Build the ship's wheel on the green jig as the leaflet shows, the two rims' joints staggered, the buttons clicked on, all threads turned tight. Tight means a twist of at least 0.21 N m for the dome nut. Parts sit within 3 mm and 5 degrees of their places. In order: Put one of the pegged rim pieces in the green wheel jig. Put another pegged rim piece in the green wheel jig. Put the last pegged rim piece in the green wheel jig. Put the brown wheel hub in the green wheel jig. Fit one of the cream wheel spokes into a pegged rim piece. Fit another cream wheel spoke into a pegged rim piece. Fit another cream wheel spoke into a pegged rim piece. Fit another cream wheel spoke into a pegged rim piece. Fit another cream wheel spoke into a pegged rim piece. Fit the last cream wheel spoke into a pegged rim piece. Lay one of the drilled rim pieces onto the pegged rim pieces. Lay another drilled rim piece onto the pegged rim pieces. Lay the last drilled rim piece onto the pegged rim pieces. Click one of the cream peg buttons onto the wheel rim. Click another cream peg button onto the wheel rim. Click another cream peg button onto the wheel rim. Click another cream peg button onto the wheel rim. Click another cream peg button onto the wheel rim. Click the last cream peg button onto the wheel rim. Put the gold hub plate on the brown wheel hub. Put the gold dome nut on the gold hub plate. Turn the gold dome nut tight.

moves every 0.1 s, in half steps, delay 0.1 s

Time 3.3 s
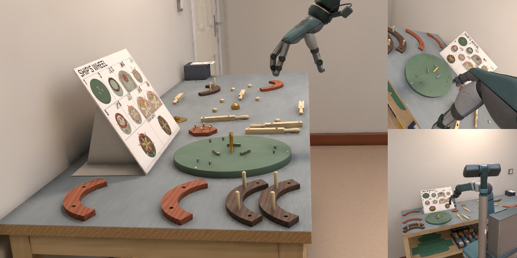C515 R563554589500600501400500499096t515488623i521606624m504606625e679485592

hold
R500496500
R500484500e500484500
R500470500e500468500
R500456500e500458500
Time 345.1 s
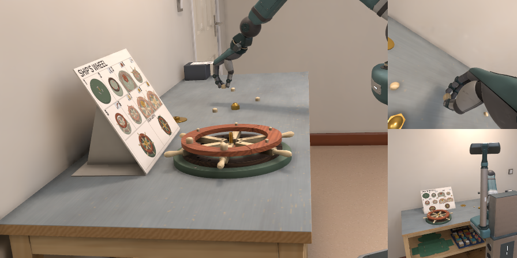C515 R522585729500600500418500557010t515535624i524561626m506557625e605478675

R519498388498486500500
R520498390498484499500t502510497i498493498
R520498390500482498500
R519498388500482500500
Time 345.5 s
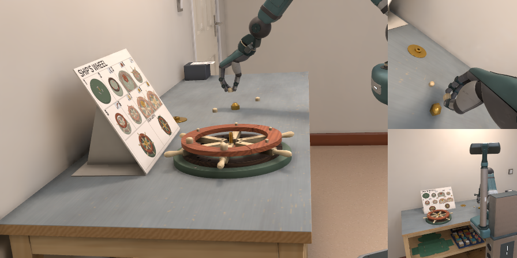C515 R527584706500600500412500548009t514536624i525561626m507557625e610471665

R519498388500480500500
R517498388500480498500
R517498388498480499500
R519498388498478500500
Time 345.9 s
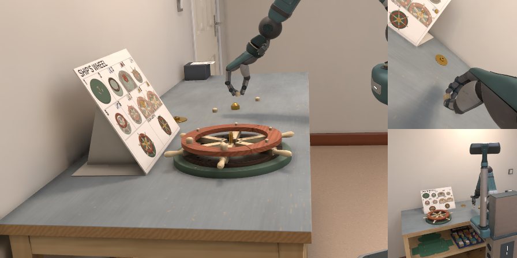C515 R532584681501600500406500533009t515535624i524562626m507557625e615464654

R519498388500478500500
R519498388500476500500
R519498388500476498500
R519498386498474499500
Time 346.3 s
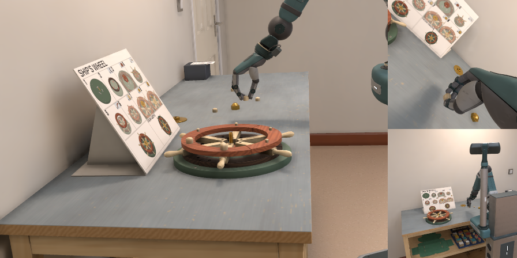C515 R536584661500600500402500519009t515535624i524562626m507557625e619462648

R519498386498474500500
R519498386498474500500
R519496386498472500500
R521498385500472498500
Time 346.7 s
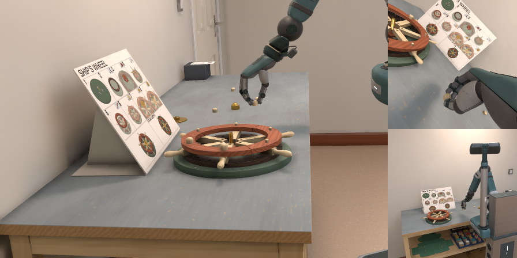C515 R540583638500600500400500500009t515535624i524562626m507557625e622460642

R520498384500472498500
R520498384498472500500
R520496384498472500500
R521498385498472500500
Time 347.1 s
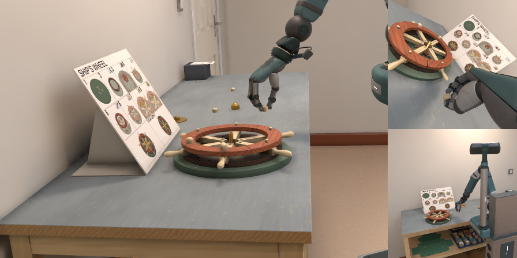C515 R545583616500600501402501480009t515535624i524562626m507557625e624460636

R521498385498472500500
R520498384500472498500
R522498383500474498500
R522498385498474500500
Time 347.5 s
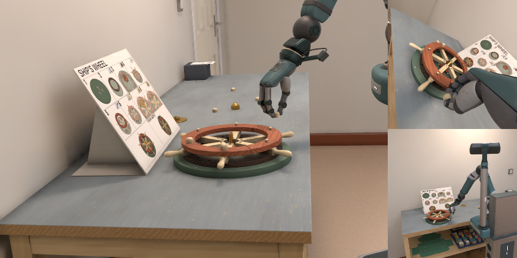C515 R549582593500600501408501460009t515535624i524562626m507557625e624461629

R514496385498476500500
R500498385498480500500
R474498391498484500500
R449500404500490500500
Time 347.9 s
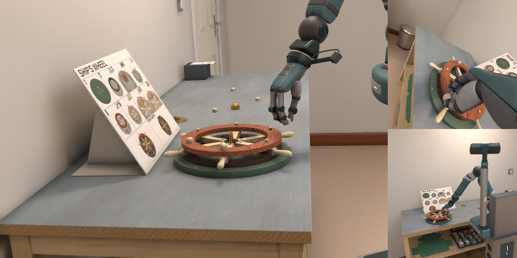C515 R551582570500600501417501445009t515535624i524562626m507557625e622463621

R437500421
R440500441498498500500
R455498460t503509497i498492497
R471498476
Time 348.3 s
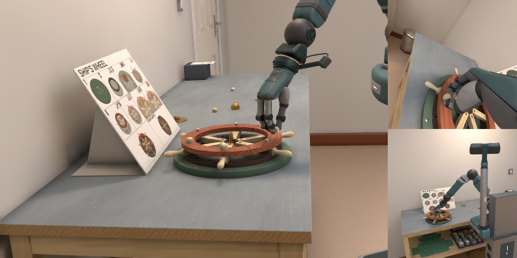C515 R540582554501600501419501441009t515535624i524562626m507557625e613470612

R482500486
R490500492
R495500497
hold
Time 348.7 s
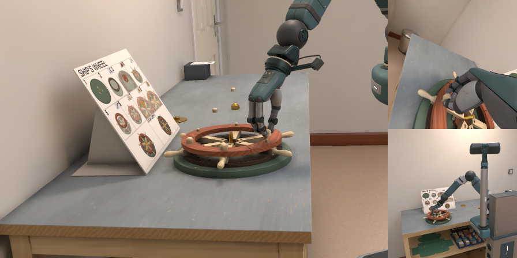C515 R535582550500600500419501441009t516535624i523561625m507556625e611473610

hold
Rt501510497i499492498
hold
hold
hold
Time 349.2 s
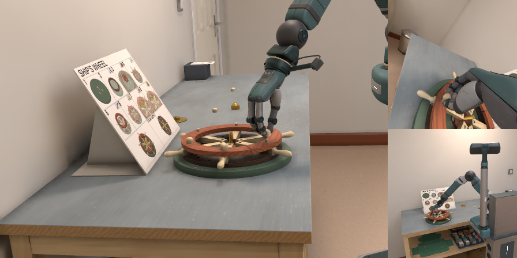C515 R535582550500600500419500441009t516535624i524561626m507556625e611473610

hold
R500502502
R501506506
R501506506
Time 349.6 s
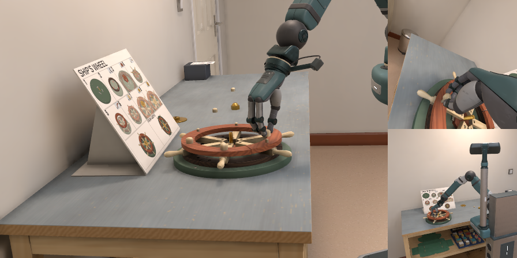C515 R535582550500600500419500441009t515535624i524561626m507556625e611473610

R500506502
hold
R500504500
Rt500509497m500499499
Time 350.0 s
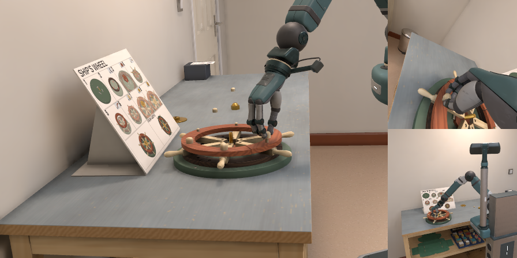C515 R535583550500600500419500441009t515535624i524561626m507556625e610473610

hold
hold
hold
hold
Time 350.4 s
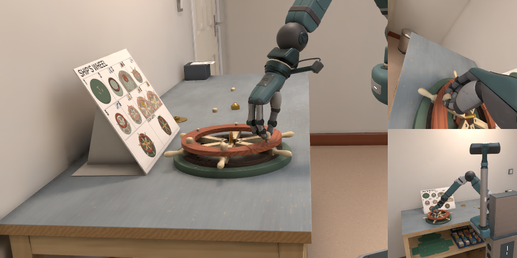C515 R535583550500600500419500441009t514535624i524561626m507557625e610473610

R500504500
R500508500
R500508500
R500506500
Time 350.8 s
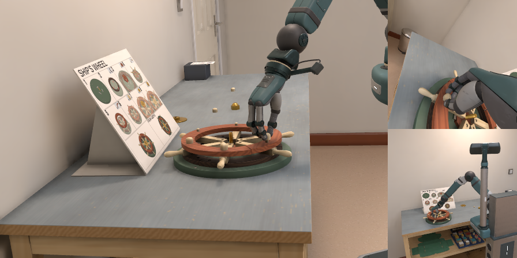C515 R535584550500600500419500441009t514535624i524561626m507557625e610474610

R500506502
hold
Rt503509498
hold
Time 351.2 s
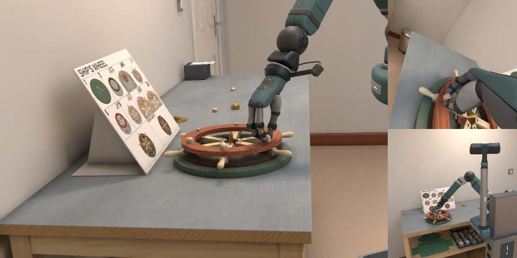C515 R535585550500600500419500441009t514535624i524561626m507557625e609474609

hold
R500500500
Rt501506499i499494499m500499500
Rt500502500i500498500
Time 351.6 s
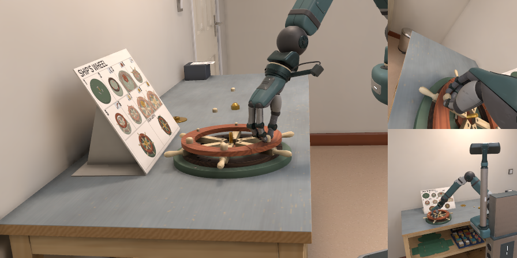C515 R535585550500600500419500441010t515535624i524561626m507557625e609474609

Rt500499500i500501500m500501500
Rt500497500i500503500m500503500
Rt500495499i500505499m500506499
Rt500494499i500505499m500508500
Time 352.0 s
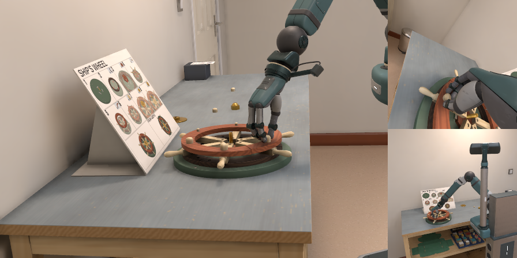C515 R535585550500600500419500441014t515533625i524563626m507559625e609474609

Rt500496500i500502500m500505501
hold
R500498500i500499500
R500490500
R500480500
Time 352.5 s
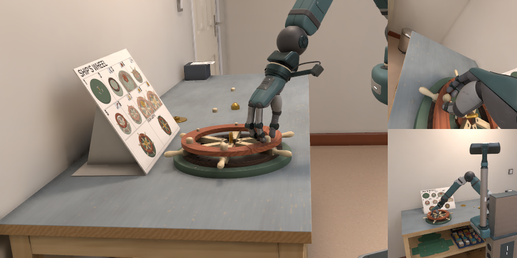C515 R535585550500600500419500441023t515528624i524566626m507565625e609474609

R495482495
R487488489
R482496484
R483502484
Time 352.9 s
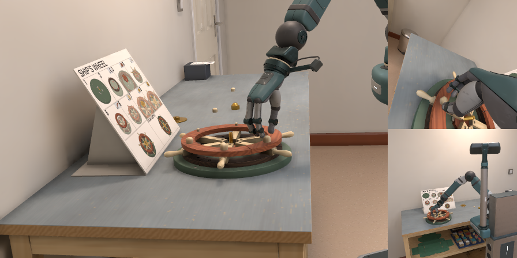C515 R534582549500600500419500441023t515528625i524566625m507565625e610474610

R489506490
R495510497
R500514500
R500518500t501501500
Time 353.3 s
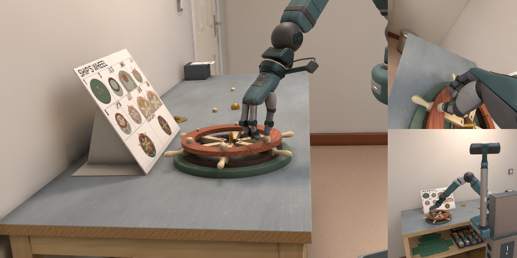C515 R531583547500600500419500441024t515527625i524566625m507565625e608476608

R500524500t501502500
R500526500
R500528502t502504499
hold
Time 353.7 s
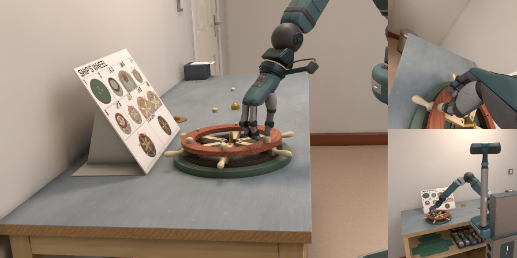C515 R531583547500600500419500441025t514526625i524566625m507565625e608476608

Rt502504500
Rt502504500
Rt502505500
hold
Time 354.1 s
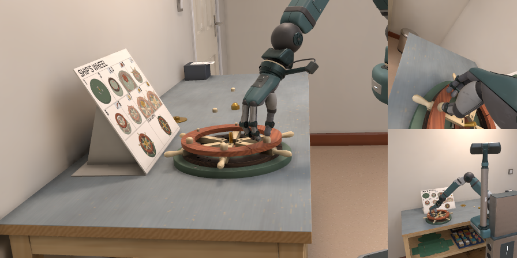C515 R532583547501600501419501441024t515527624i524566625m507565625e607476608

R499520502500500500500t502500500i500505500m500505500
R497486513500502500500t502499500
R496452532500506500500t501498500
R494450567499512502500t499497500
R492478597499516502500t499497500
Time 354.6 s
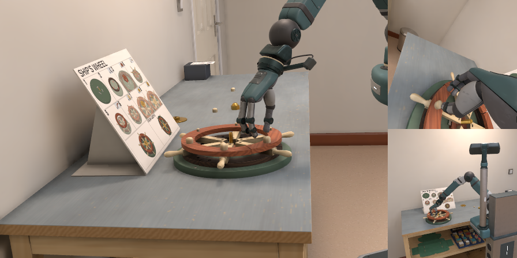C515 R531579550502600501418502442029t516526624i524570625m507570625e610474610

R486504609500518500500
R485508611500520500500
R487506613500520500500
R485506613500522500500
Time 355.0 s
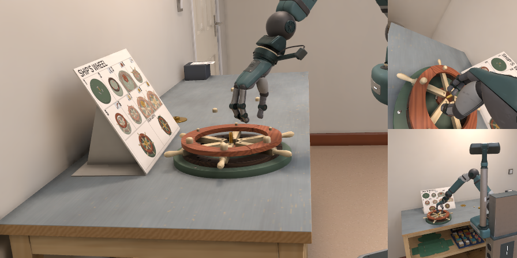C515 R529577571501600500412501453032t516524624i524571625m507570626e612468620

R485508613502522500500
R486506615502522500500
R486506615500522500500
R486506615500524502500
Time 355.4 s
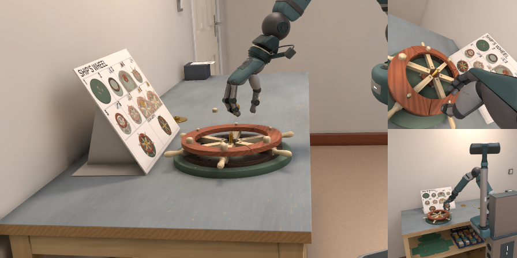C515 R526579594501600500405501468032t516524624i524571625m507570626e613466628

R486506615500524500500
R486508617502524500500
R486508617502522500500
R486506615502522500500
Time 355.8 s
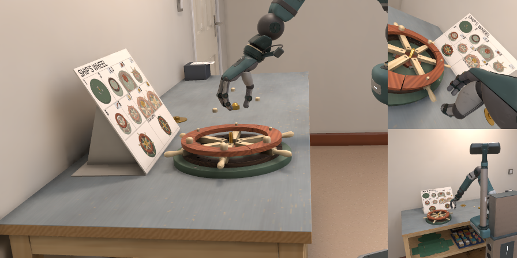C515 R524580617501600500401501485032t516524624i524571625m507570626e613465635

R486506615500524500500
R486506617500524502500
R488506616500524502500
R488506616500524500500
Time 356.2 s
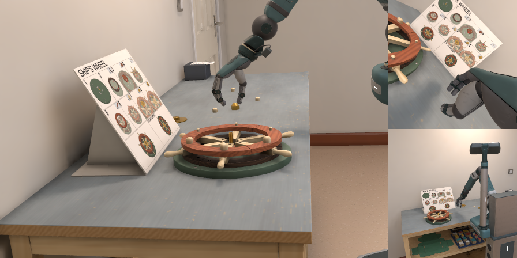C515 R521581640501600500400501502032t516524624i524571625m507570626e611466642

R488508616502522500500
R488508615502522500500
R488506615500522502500
R488506615500522502500
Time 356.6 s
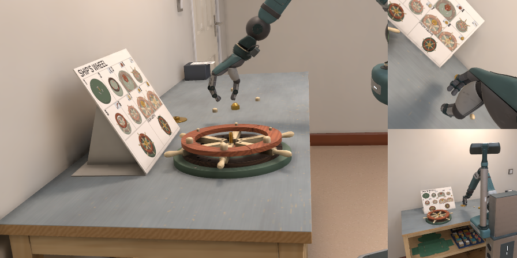C515 R517583666501600499402501521032t516524624i524571625m507570626e607469652

R490506614502520500500
R490506616502518500500
R490506614502518501500
R489508610500518502500
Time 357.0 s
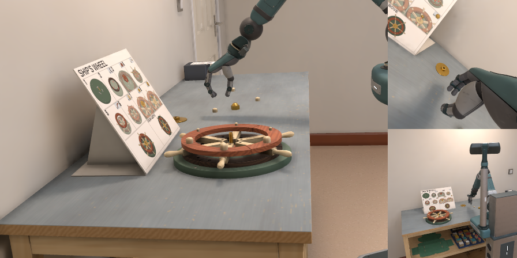C515 R515584687501600500406501534032t516524624i524571625m507570626e605472659

R490514591500516500500
R492520566500510500500
R497524536
R498520515
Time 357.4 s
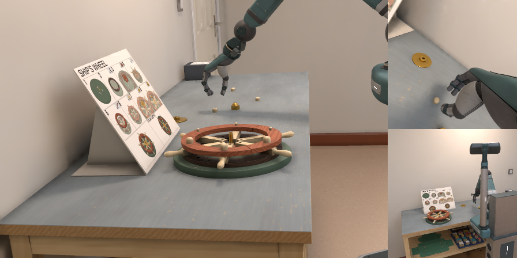C515 R513587705501600499410501544032t516524624i524571625m507570626e601478667

R499514504
R499508502
hold
hold
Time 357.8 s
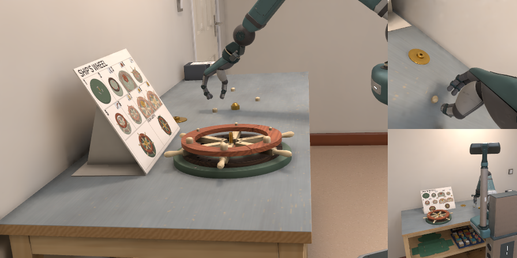C515 R512590707501600500410501544032t516524624i524571625m507570626e599480668

hold
R495520487500498500500
R490540476500496500500
R491544480
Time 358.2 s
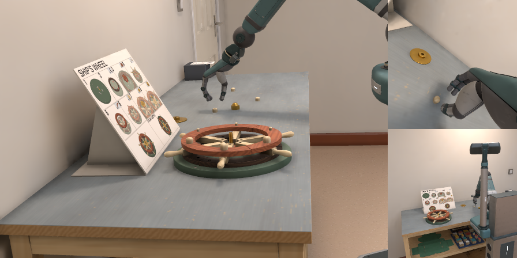C515 R512593706500600500410500543032t516524624i524571625m507570626e598480668

R495536489
R499524496
R500516498
R500508500
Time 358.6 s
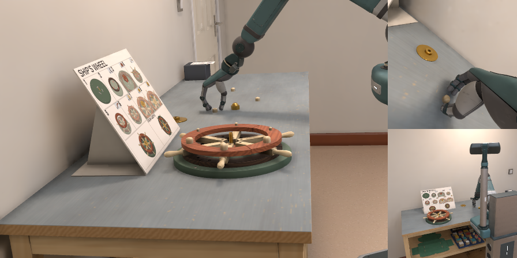C515 R511600704500600500409500542032t516524624i524571625m507570626e594484669

R502506500500500500500
hold
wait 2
Rt499504500i500495500m500495500
hold
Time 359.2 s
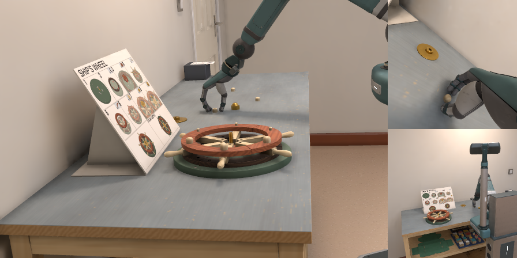C515 R511601704500600500409500542032t516524624i524571625m507570625e594485669

Rt500504500i500495500m500495500
Rt500504500i500495500m500494500
Ri500495500m500495500
Rt500503500i500495500m500494500
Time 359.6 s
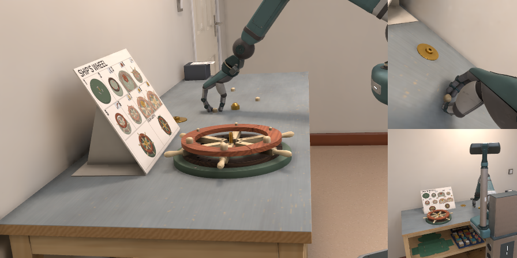C515 R511601704500600500409500542022t515528624i524565625m507564626e594485669

Rt500503500i500494500m500494500
Rt500504500i500494500m500494500
Rt500501501i500494500m500494500
Rt500502499i499498499m500499499
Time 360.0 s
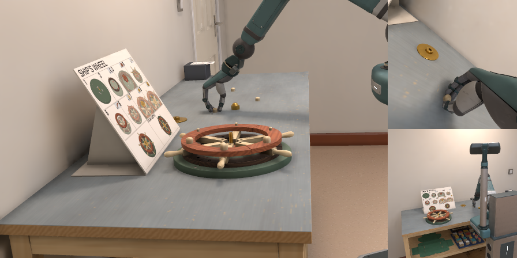C515 R511601704500600500409500542013t515530624i524559626m507557626e594485669

Rt501507498i499498499m499498498
Rt501512496i499497498m499497497
R500480500t501512497i499496498
R500446500i499494498m500496498
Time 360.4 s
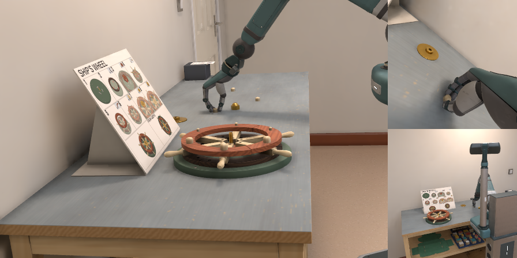C515 R511601704500600500409500542011t515531624i524558626m506556625e594485669

R504424483500498500500i498493498m500496499
R513426453500494500500
R520448425500488500500
R526474407500484498500
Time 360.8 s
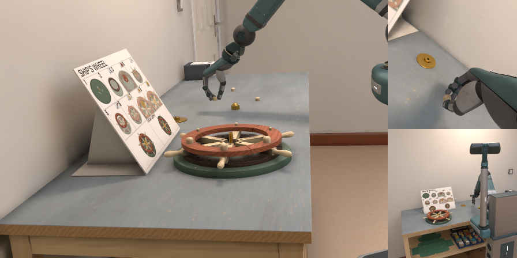C515 R512588699500600500409500540010t515532624i524558626m506555625e600477665

R527492396500484498500
R526498392500482500500
R526498390500480500500
R528498390500480498500
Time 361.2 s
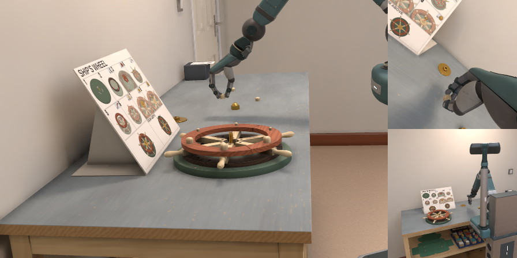C515 R518584679500600500404500529010t515532624i524558626m506555625e606470656

R528498392498480499500
R528496390498480500500
R528496390500478500500
R528498390500476500500
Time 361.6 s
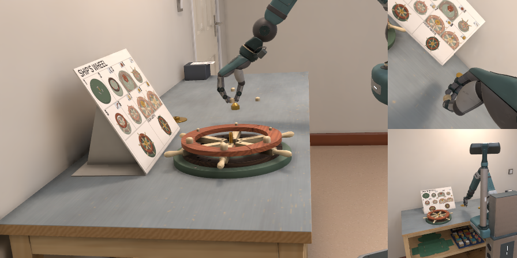C515 R525584654500600500401500513010t515532624i524558626m506555625e612465646

R528498390500476498500
R528498390498476499500
R527496388498476500500
R527496388498476500500
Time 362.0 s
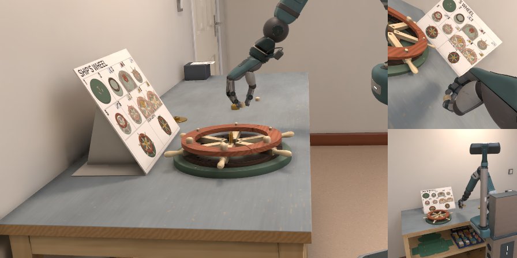C515 R530583635501600501400501497010t515532624i524558626m506555625e615463641

R529496387500474498500
R529498387500474498500
R529498387498474500500
R529498387498474500500
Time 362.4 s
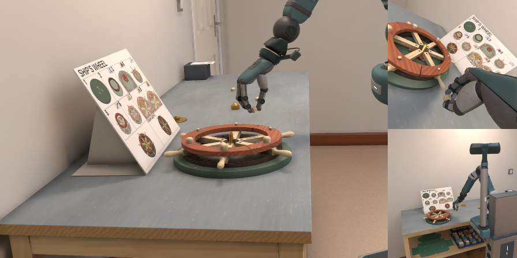C515 R536583613501600501402501479010t515532624i524558626m506555625e618462634

R529496387498474500500
R529496387500474500500
R523498397500478500500
R514498416500484498500
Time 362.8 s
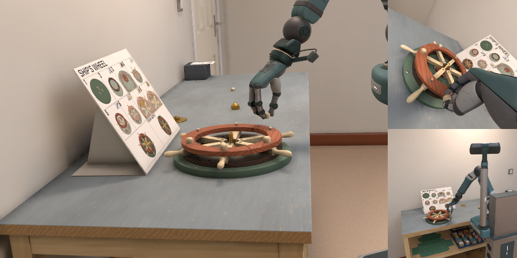C515 R542582590500600501408500460010t515532624i524558626m506555625e620463627

R499498440498490500500t500510497m500497499
R491498465
R488500485
R492500492
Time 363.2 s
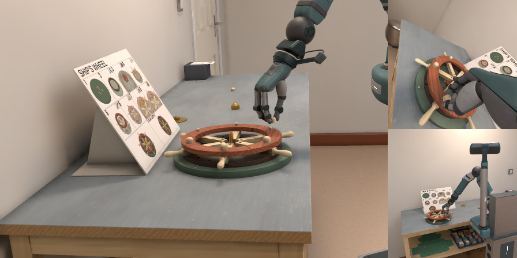C515 R542582578500600500412500453010t515532624i524558626m506555625e618464623

R495500495500500500500
hold
hold
hold
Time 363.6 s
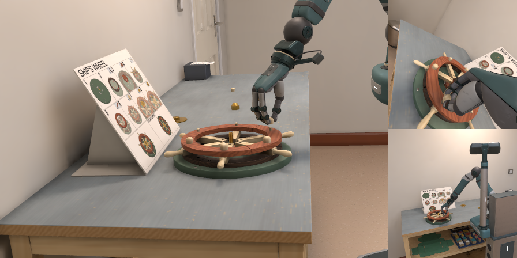C515 R541582576500600500412500453010t515532624i524558626m506556626e618465622

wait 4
R500504502
R501508504
R500510502
hold
R498502500
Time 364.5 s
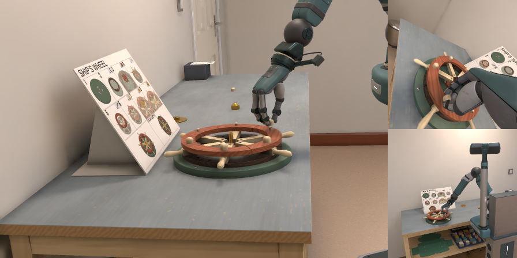C515 R541583577500600500412500453010t515532624i524558626m506556626e617465622

hold
hold
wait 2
R500504500
R500510502
